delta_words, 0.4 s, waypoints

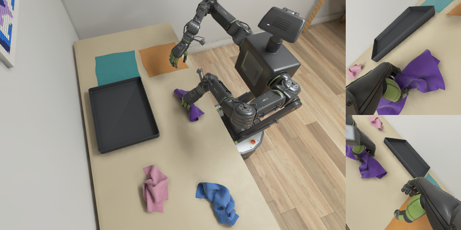R 49 946 959, 1 100 -1, -77 0 -63, 54, tips 15 13 124, 21 82 125, 4 82 125, -13 82 122, -27 84 109. L 102 1041 716, 2 100 2, 94 -2 33, 14, tips 16 -33 124, 21 -63 125, 4 -62 125, -13 -59 122, -28 -60 110. Base. Camera 1835, 0 85 52, 100 0 0

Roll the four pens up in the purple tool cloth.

R right 0 open 1t500500500i499500500m500500500r500500500l500500500 L right 0 tipaway 0 close 14t501485495i500508497m500503499r500501500l500500500 B500500500
